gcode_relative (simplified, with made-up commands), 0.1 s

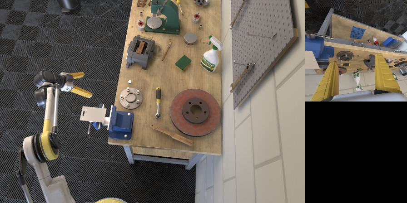R 581 514 1067, 58 -30 -76, 47 88 1, 111. Camera 274 -159 2350, 32 23 -92, 61 -79 1

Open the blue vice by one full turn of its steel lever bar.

G91 G1 X-0.4 Y0.7 Z-3.0 A-0.4 B-0.8 C0.0 S111.0
